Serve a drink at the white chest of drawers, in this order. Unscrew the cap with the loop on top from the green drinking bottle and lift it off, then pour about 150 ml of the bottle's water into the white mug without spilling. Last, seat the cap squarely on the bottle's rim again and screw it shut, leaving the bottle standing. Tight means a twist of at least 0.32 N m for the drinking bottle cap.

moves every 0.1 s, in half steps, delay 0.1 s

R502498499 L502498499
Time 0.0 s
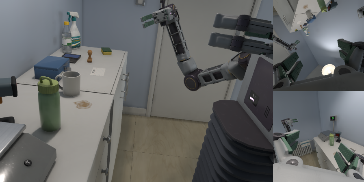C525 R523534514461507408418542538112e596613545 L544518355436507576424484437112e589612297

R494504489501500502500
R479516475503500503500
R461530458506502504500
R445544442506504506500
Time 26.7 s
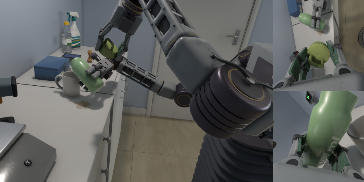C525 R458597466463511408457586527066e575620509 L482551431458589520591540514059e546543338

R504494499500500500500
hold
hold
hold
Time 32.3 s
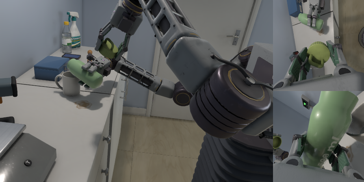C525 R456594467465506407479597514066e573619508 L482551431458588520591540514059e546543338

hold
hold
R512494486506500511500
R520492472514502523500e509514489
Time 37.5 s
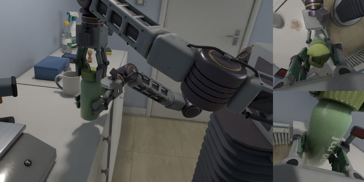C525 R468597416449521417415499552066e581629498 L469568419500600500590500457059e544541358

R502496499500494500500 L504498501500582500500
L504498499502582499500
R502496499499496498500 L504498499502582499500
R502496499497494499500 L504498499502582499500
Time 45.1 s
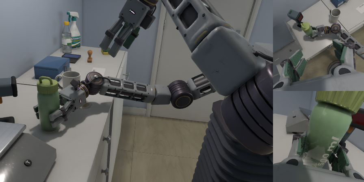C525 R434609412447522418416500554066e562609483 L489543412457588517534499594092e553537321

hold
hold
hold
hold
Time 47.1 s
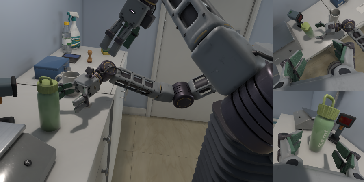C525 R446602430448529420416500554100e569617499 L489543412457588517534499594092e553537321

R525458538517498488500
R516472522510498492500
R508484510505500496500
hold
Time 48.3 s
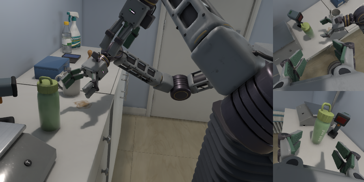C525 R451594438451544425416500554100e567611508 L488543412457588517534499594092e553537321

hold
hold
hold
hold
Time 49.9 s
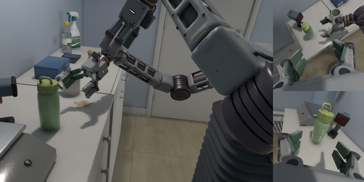C525 R451594438451544425416500554100e567611508 L488543412457588517534499594092e553537321

done
